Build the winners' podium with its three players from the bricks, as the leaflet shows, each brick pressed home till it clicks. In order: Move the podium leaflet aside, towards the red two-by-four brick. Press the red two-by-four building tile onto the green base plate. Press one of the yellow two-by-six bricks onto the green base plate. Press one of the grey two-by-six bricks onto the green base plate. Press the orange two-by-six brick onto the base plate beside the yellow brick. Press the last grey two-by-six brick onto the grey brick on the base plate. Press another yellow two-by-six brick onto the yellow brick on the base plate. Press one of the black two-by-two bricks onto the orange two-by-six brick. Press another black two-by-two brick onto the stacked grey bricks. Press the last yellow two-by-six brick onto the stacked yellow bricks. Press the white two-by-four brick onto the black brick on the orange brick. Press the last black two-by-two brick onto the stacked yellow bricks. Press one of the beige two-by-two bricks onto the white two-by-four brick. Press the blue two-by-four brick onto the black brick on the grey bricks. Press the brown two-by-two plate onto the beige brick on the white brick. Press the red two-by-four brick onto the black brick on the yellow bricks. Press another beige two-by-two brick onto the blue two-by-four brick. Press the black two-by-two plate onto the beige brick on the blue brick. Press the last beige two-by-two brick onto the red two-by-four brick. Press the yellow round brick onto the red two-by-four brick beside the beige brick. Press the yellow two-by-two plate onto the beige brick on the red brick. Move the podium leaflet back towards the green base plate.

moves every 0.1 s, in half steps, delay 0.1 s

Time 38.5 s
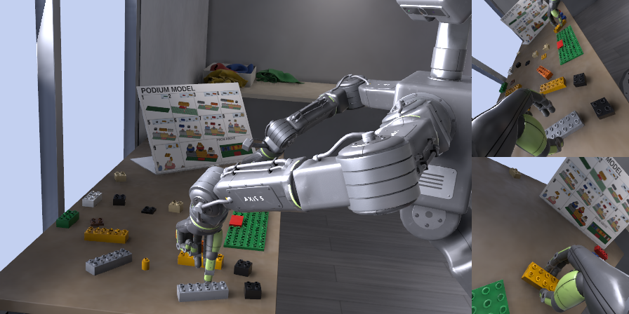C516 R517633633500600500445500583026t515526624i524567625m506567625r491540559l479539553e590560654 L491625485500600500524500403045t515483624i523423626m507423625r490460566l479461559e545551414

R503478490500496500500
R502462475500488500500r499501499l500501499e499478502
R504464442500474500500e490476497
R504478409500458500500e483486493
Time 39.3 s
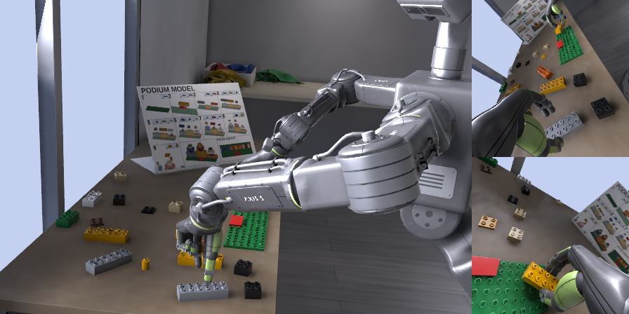C516 R517626603500600500413500549026t515526624i524567625m506567625r490542556l478541551e583556650 L491625485500600500524500403045t515483624i523423626m507423625r490460566l479461559e545550414

R504496394500452500500e459498470
R504498403498456499500 L502496501
R503502423498464499500
R504508447498474499500
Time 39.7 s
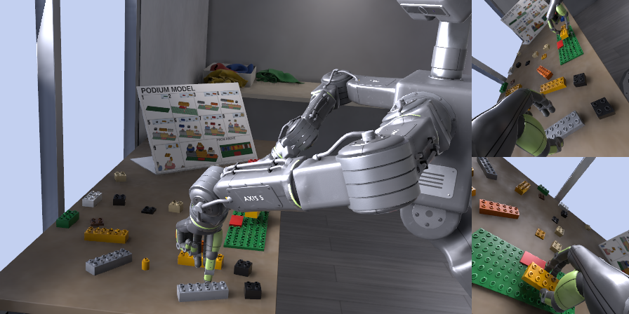C516 R517627582500600501402500518026t515526624i524567625m506567625r490542556l478541551e575556644 L490625485500600500524500403045t515483624i523423626m507423625r490460566l479461559e545550414

R503508472497486501500
R502508486499494502500
R502506494
hold
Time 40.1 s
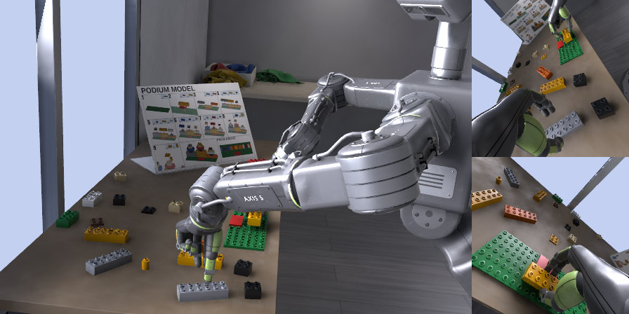C516 R517629578500600501401500511026t515526624i524567625m506567625r490542556l478541551e573558642 L491625485500600500524500403045t515483624i523423626m507423625r490460566l479461559e545550414

hold
hold
R503502503497500501500
R503506503
R503508503499500502500
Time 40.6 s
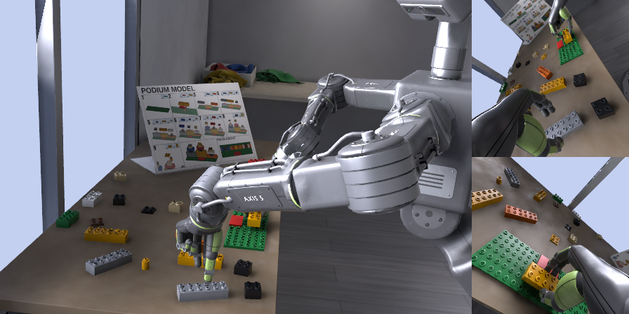C516 R518629578500600500401500511026t515526624i524567625m506567625r490542556l478541551e574559642 L491625485500600500524500403045t515483624i523423626m507423625r490460566l479461559e545550414

R502508501
R502506501
R502504501
R502502501
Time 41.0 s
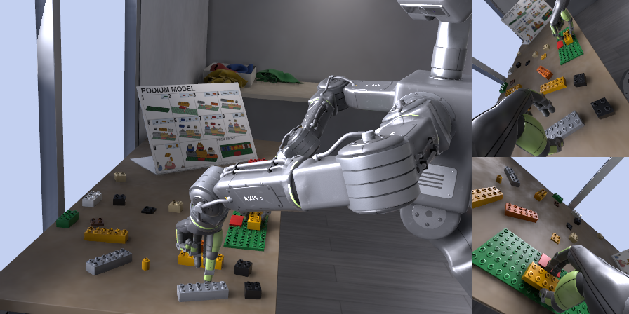C516 R518631578499600500401499511026t515526624i524567625m506567625r490542556l478541551e574560642 L491625485500600500524500403045t515483624i523423626m507423625r490460566l479461559e545550414

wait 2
R502502501t503527491i498486496m500487495r500501500l500501500
R504506501t503533487i498482494m500484494
R504512501t504534487e497502497
R506520500i498482494m499484494
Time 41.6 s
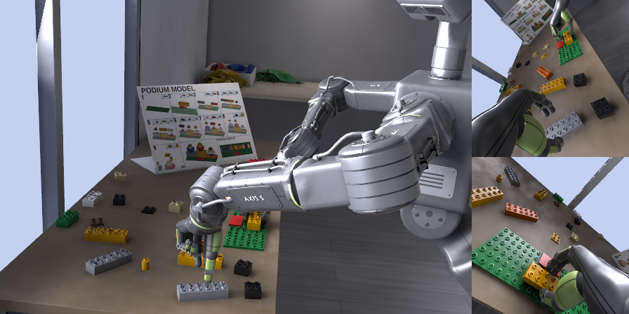C516 R518632578498600500401499511025t515526624i523567625m507567625r490543556l478542551e574560642 L491625485500600500524500403045t515483624i523423626m507423625r490460566l479461559e545550414

R508528501
R510534501
R510538501
R513538500
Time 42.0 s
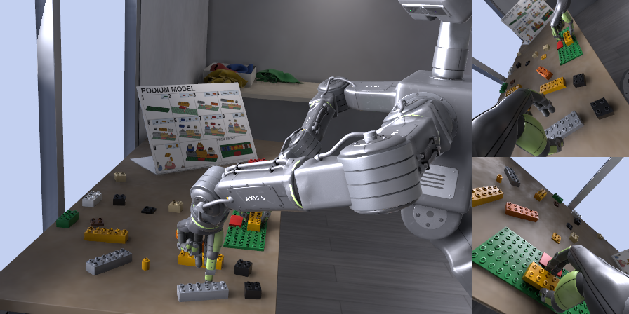C516 R518633578497600500401497511025t515527624i523567625m506567625r490543556l478542551e574561642 L491625485500600500524500403045t515483624i523423626m507423625r490460566l479461559e545550414

R512538502
hold
hold
R506520502t504529489i498484495m500485494 L497518503t500498500i500501500m500501500
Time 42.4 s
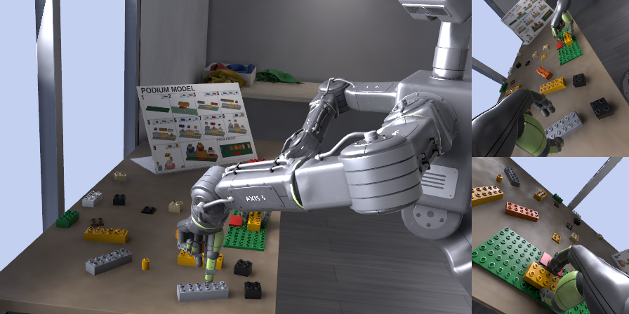C516 R518633578497600500401497511025t515527624i523567625m506567625r490543556l478542551e574562642 L491625485500600500524500403045t515483624i523423626m507423625r490460566l479461559e545550414

R501504503t502521494i499489497m500489497 L494534505
R501500503t500507498i500496499m500496499 L495540503
R502498501t500499500i500501500m499501500 L497534501
Rt500498500i500503500m499503500 L501522503500502500500
